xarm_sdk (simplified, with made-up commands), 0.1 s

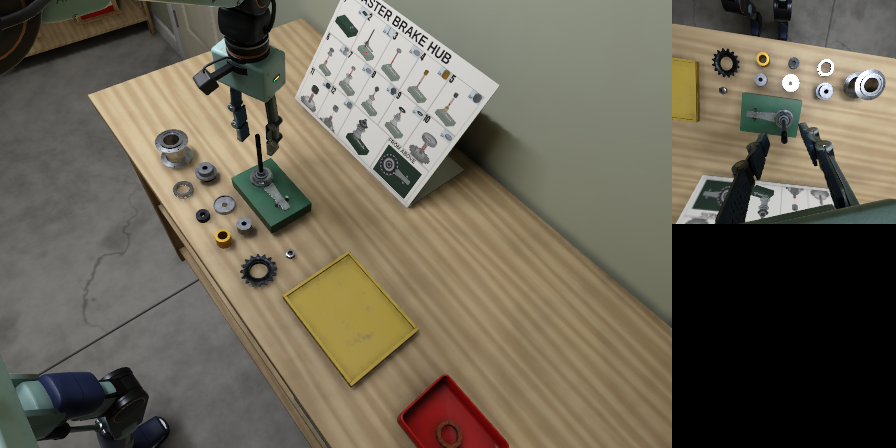R 591 190 1010, 1 1 -100, -38 93 1, 53. Base. Camera 317 -296 1573, 40 37 -84, 77 -64 8
arm.set_servo_cartesian([591.0, 189.9, 1009.5, 179.6, 0.5, -157.9])
arm.set_gripper_position(326)
base.move(0.0, 0.0, 0.0)

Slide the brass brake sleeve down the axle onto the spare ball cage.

arm.set_servo_cartesian([583.9, 186.5, 1039.9, 179.7, 0.0, -158.5])
arm.set_gripper_position(289)
